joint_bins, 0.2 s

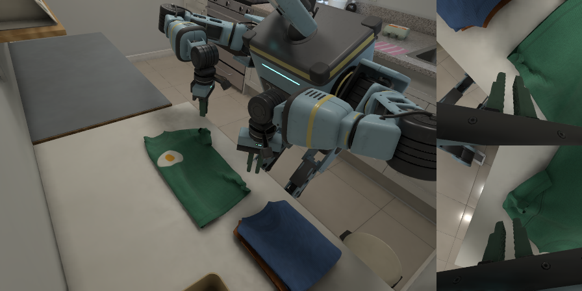R joints 133 42 -98 131 -82 84 -42, 371 -147 95, -1 0 -100, 77 64 -1, 13. L joints 141 44 -108 127 -80 78 -57, 400 172 94, 1 0 -100, 68 -73 1, 13. Torso joints 364. Base. Camera 816 536 626, -47 -60 -65, -82 57 6

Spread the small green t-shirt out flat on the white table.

127 131 126 120 128 128 138 30 130 126 124 122 130 126 146 30 130 128 128 128
